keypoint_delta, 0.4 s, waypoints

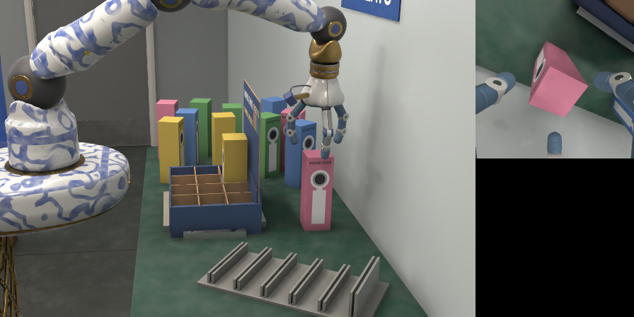R 176 370 1259, -1 99 10, -10 -10 99, 92, tips 0 -54 146, 47 27 147, -46 26 147. Base. Camera 569, 0 31 95, 100 0 0

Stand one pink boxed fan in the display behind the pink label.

R500522500498498526503504473t500515500i487493500m511493500
